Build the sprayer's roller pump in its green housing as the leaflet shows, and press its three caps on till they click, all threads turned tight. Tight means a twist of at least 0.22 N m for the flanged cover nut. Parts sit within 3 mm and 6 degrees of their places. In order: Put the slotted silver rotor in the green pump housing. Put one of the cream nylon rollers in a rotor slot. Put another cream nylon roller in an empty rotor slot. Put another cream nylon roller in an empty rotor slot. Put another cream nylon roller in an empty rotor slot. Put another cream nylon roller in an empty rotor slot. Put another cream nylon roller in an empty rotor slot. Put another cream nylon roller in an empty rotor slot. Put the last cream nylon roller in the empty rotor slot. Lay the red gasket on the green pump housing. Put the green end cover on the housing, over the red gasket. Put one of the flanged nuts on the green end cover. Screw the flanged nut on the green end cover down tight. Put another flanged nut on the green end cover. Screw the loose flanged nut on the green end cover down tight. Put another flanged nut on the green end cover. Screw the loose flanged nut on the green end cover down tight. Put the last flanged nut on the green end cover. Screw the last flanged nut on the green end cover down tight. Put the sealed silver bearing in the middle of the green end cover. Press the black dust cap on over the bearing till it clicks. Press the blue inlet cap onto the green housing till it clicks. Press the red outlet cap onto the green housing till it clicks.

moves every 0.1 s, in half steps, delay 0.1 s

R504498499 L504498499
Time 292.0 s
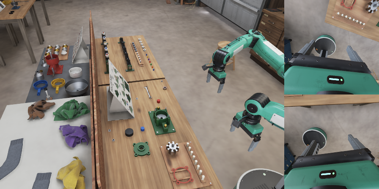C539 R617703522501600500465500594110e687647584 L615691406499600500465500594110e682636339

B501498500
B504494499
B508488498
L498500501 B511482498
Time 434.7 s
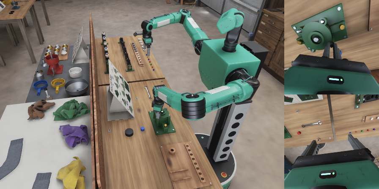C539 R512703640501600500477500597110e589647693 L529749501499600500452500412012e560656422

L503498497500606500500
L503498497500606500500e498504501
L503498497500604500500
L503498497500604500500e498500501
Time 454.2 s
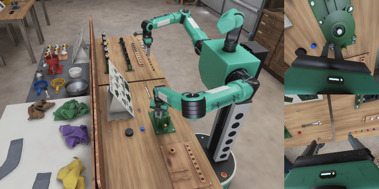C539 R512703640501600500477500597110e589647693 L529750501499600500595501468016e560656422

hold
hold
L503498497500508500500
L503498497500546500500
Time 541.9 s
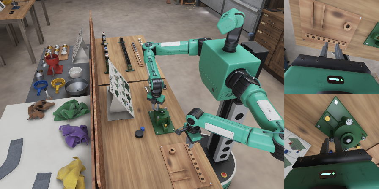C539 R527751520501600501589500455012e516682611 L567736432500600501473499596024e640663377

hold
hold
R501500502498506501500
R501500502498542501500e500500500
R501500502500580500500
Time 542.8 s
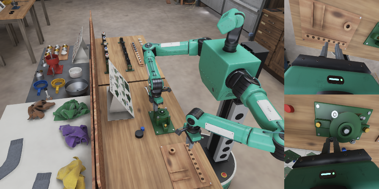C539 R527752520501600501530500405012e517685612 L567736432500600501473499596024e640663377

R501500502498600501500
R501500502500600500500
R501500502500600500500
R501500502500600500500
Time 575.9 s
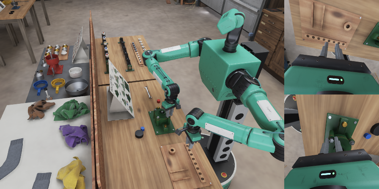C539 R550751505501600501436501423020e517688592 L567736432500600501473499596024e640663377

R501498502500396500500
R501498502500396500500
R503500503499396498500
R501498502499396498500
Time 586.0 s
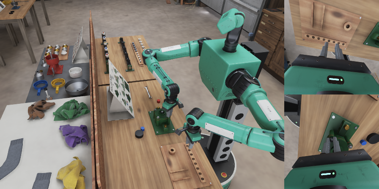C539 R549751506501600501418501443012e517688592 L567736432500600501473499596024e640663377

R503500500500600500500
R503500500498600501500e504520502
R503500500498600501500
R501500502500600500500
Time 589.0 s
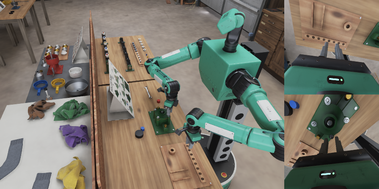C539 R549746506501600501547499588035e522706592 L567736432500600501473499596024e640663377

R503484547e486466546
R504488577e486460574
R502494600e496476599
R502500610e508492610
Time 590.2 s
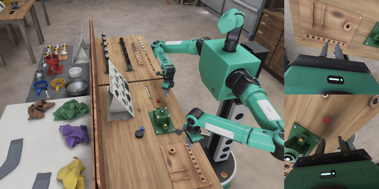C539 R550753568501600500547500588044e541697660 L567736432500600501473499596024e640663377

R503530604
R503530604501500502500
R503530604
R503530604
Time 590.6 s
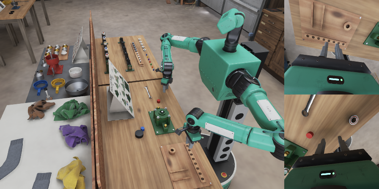C539 R551760591500600500547500588044e562689682 L567736432500600501473499596024e640663377

R502530600
R502524581
R503516560
R503508532
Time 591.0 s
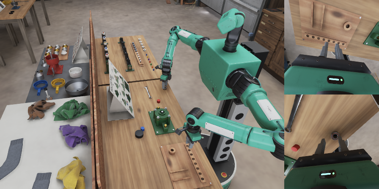C539 R551766609500600500547500588044e579680692 L567736432500600500473499596024e640663377

hold
R500498500
hold
hold
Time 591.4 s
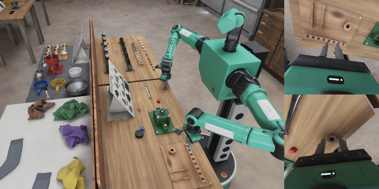C539 R551766610500600500547500588044e580679692 L567736432500600500473500596024e640663377

hold
hold
R503500497
hold
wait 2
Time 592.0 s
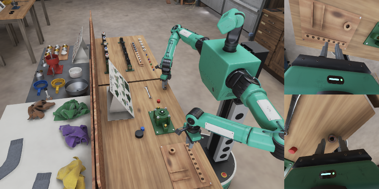C539 R551766610500600500547500588044e580679692 L567736432500600500473500596024e640663377

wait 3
R506506501
R509514498498500501500
R507518499
R503518500
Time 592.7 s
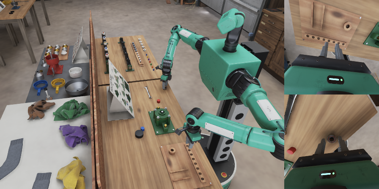C539 R552769610500600500547500588044e580680692 L567736432500600500473499596024e640663377

R503512500
hold
hold
hold
R502498499500500500460
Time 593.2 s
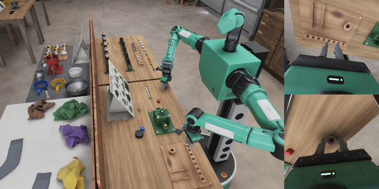C539 R552770610500600500547500588044e579681692 L567736432500600500473500596024e640663377

R502498499500500500460
R501498502500500500460
hold
hold
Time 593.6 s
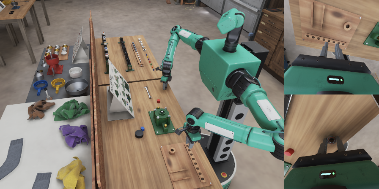C539 R552770610500600500547500588031e579681692 L567736432500600500473500596024e640663377

hold
R502488499
R501474494
R498462466
R491456432
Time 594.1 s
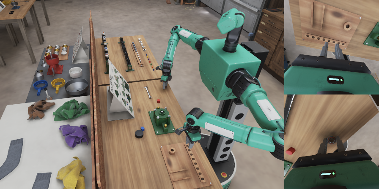C539 R552767608500600500548500588031e577681691 L567736432500600500473500596024e640663377

R489458411e410540450
R487462402e399542438
R487464402
R488464401
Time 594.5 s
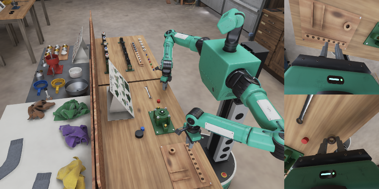C539 R549758588500600500547500588031e557691678 L567736432500600500473500596024e640663377

R490464400
R488464401
R488466401e419514401
R488466401
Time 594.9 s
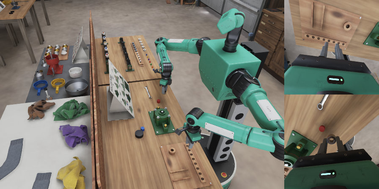C539 R546750566500600500547500588031e537697656 L567736432500600500473500596024e640663377

R489464402
R488464404
R487468402
R487474399
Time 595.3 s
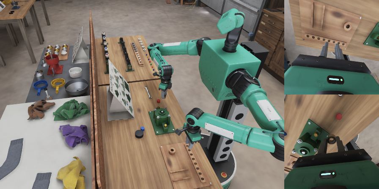C539 R543743544500600501547500588031e524698631 L567736432500600500473500596024e640663377

R488484398
R488490401e477496400
R489500408e484496412
R489510421
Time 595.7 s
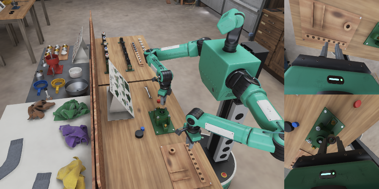C539 R539740521500600501547499588031e519697608 L567736432500600501473499596024e640663377

R494514455
R500512490
R501506504
R499502506497500500500
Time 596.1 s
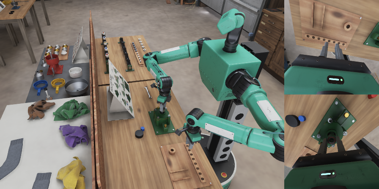C539 R538743512500600500547500588031e519699602 L567736432500600501473499596024e640663377

hold
R501498502
hold
hold
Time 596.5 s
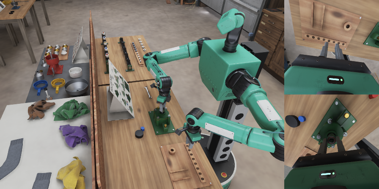C539 R538743512500600499547501588031e519699603 L567736432500600501473499596024e640663377

R503498503
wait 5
R501498504
hold
hold
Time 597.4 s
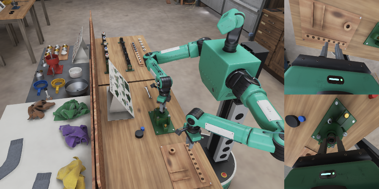C539 R538743513500600499547501588031e519699603 L567736432500600501473499596024e640663377

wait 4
R501504502501500502500
R501512502504500502500
R501516502
R501518502
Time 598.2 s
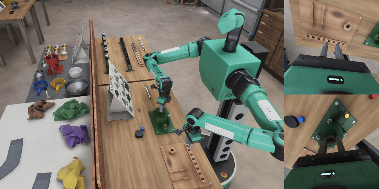C539 R538746512499600501547499588031e519700602 L567736432500600501473499596024e640663377

R503520503
R503518503
R501510502
hold
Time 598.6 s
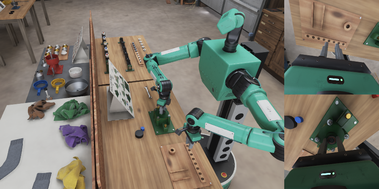C539 R538749513499600501547499588031e520702603 L567736432500600501473499596024e640663377

hold
hold
R503500503500500500511
hold
hold
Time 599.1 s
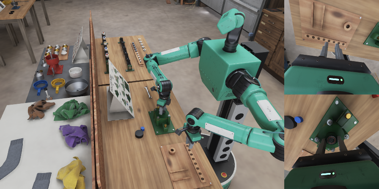C539 R538749513499600501547499588042e520702603 L567736432500600501473499596024e640663377

hold
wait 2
R500486503
R501472502
R501478502
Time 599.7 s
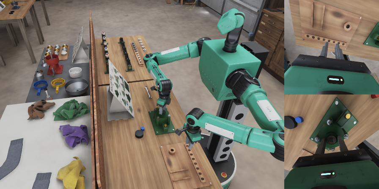C539 R538747513499600501547499588042e520701602 L567736432500600501473499596024e640663377

hold
hold
R485490494500500500526
R463482484
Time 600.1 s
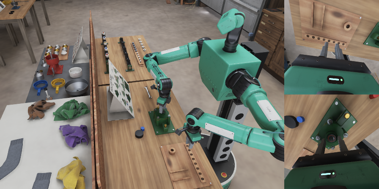C539 R535745511499600501547499588059e519700602 L567736432500600501473499596024e640663377

R439486470e493480479
R421494461e494480471
R412498459e496484464
R412504459497500500500e498488463
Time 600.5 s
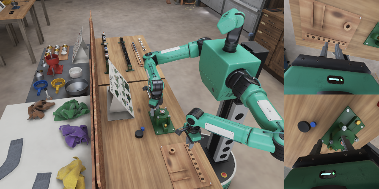C539 R520744504500600502547499588068e518695595 L567736432500600501473499596024e640663377

R414518459
R416532461
R421544464
R424552464
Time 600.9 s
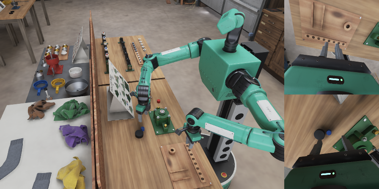C539 R501751494500600501547499588068e519696585 L567736432500600501473499596024e640663377

R427554465
R431554466498500501500
R443544475
R459530482
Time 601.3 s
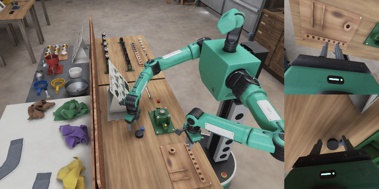C539 R486762487501600501547499588068e523699572 L567736432500600501473499596024e640663377

R481514492
R497504500
hold
hold
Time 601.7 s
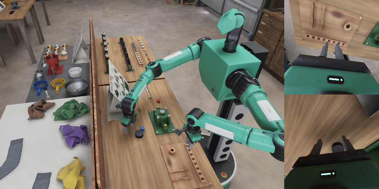C539 R483764485500600500547500588068e524699569 L567736432500600501473499596024e640663377

hold
R501498502
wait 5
R514496499500480500500e500492500 L501478502
R530494496500460500500 L503460497500498500500
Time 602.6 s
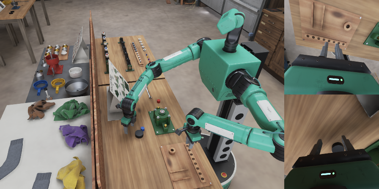C539 R484764485500600500542500591068e524698569 L567734432500600501473499596024e641663377

R537494495500450500500 L509472477500490500500
R540496495500446500500 L515496452500482500500
R542498494500446500500 L516514438500478500500
R540500493500446500500 L517522436499478498500
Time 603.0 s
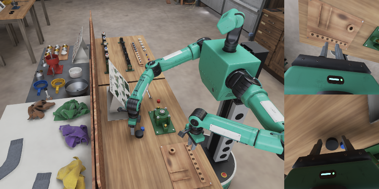C539 R492764483500600500502500600068e523699571 L569733422500600501461499592024e651666377

R536500494500450500500e500496497 L513520450497482500500
R532502497500456500500e499494498 L509514467498486501500
R518500500500474500500 L506506485
hold
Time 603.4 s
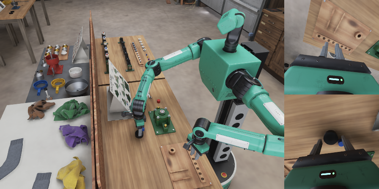C539 R499764482499600500471500596068e523698572 L571736414500600501452499588024e657669378

hold
hold
hold
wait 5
R504508499
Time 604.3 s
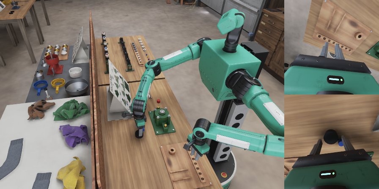C539 R499764482500600500471500596068e523698572 L571736414500600501452499588024e657669378

R506520498
R506532501
R503536503500498500500
R503524503
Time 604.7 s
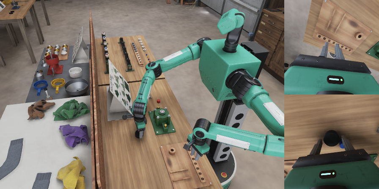C539 R499771481500600500471500596068e524702570 L571736414500600501452499588024e657669378

R501506502
R501498502
hold
R501498502499500498460
R501498502499500498460
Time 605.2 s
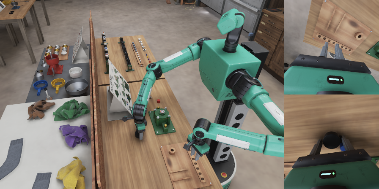C539 R499772481500600500471500596068e525702570 L571736414500600501452499588024e657669378

R503498503500500500460
R503498503501500502490
R501498504500500500490
R501498502500500500490
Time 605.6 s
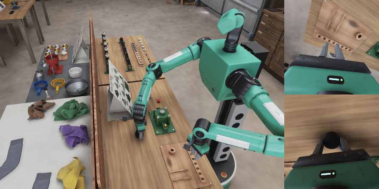C539 R499772481500600500471500596054e525702570 L571736414500600501452499588024e657669378

R501498502
hold
hold
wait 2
R503476503
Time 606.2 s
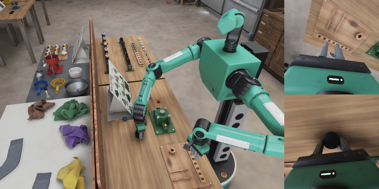C539 R499772481500600500471500596054e525702570 L571736414500600501452499588024e657669378

R504454505
R513436513
R526428522e483468530
R538424533e481466539
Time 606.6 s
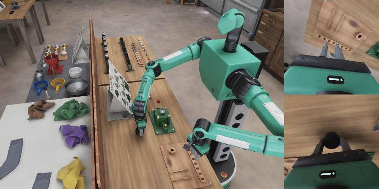C539 R501762483500600500471500596054e522697575 L571736414500600501452499588024e657669378

R550428542e483472548
R557434547
R562440550
R567456556
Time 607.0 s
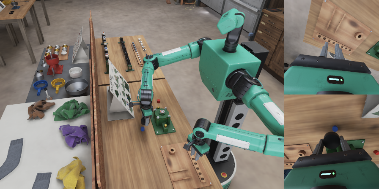C539 R512747492500600500471500596054e518692586 L571736414500600501452499588024e657669378

R572474559
R577486561e497500549
R577494561
R570504556
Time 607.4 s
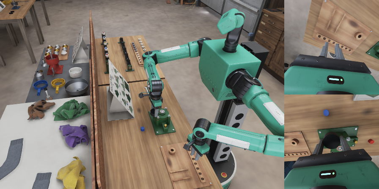C539 R528741505500600500471500596054e517692598 L571736414500600501452499588024e657669378

R559512550
R535516530
R513514510
R503506500
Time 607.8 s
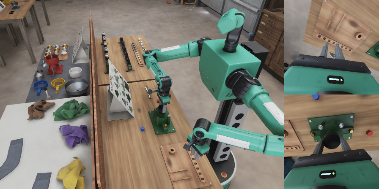C539 R538744513500600500471500596054e518695603 L571736414500600501452499588024e657669378

R501500502
hold
hold
hold
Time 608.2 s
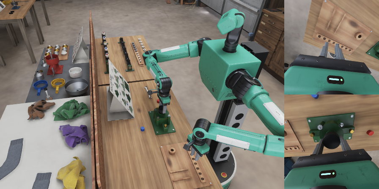C539 R538744513501600501471500596054e518695603 L571736414500600501452499588024e657669378

hold
hold
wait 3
R501506502
R501514502502500499500
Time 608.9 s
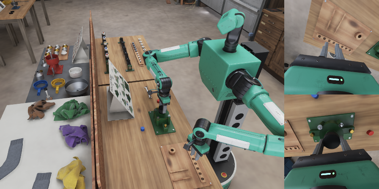C539 R538745513501600501471500596054e518695603 L571736414500600501452499588024e657669378

R501520502
R501524502
R503516503
R503504503
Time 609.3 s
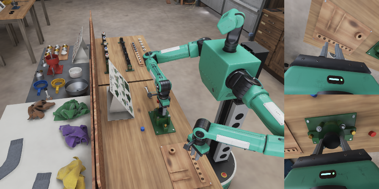C539 R538750513501600501471499596054e519698603 L571736414500600501452499588024e657669378

hold
hold
R503506503
R503514503
R503516503
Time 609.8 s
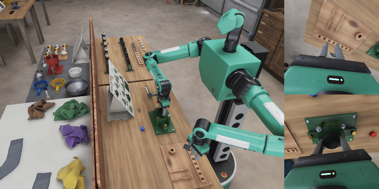C539 R538751513501600501471499596054e519698603 L571736414500600501452499588024e657669378

R503516503
hold
hold
hold
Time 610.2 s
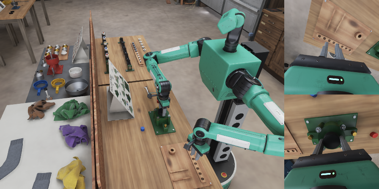C539 R538751513501600500471500596054e519699603 L571736414500600501452499588024e657669378

hold
R503508503
R503502503
R503496503
R503494503
